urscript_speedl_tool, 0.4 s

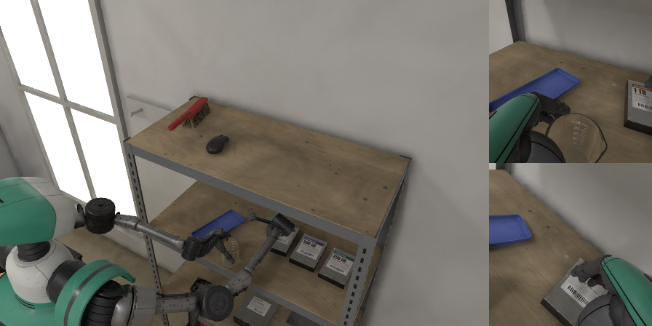R 90 1086 1016, -20 98 6, 20 -2 98, 96, tips 15 -12 123, 21 106 124, 4 106 125, -13 107 122, -28 104 102. L -58 1114 989, 63 77 11, 17 0 -99, 96, tips 15 12 123, 21 -106 124, 4 -106 125, -13 -107 122, -28 -104 102. Camera 2150, 0 59 81, 100 0 0

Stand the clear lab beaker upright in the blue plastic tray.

speedl(in_tool([0.000, 0.000, 0.000, 0.00, 0.00, 0.00]), a=5) # right
rq_move(0) # right
set_thumb([0.000, 0.000, 0.000]) # right
set_index([0.000, 0.000, 0.000]) # right
set_middle([0.000, 0.000, 0.000]) # right
set_ring([0.000, 0.000, 0.000]) # right
set_little([0.000, 0.000, 0.000]) # right
speedl(in_tool([0.000, 0.000, -0.001, 0.00, 0.00, 0.00]), a=5) # left
rq_move(58) # left
set_thumb([0.000, -0.038, 0.002]) # left
set_index([0.000, 0.040, 0.003]) # left
set_middle([0.000, 0.039, 0.000]) # left
set_ring([0.000, 0.040, 0.000]) # left
set_little([0.000, 0.022, 0.011]) # left
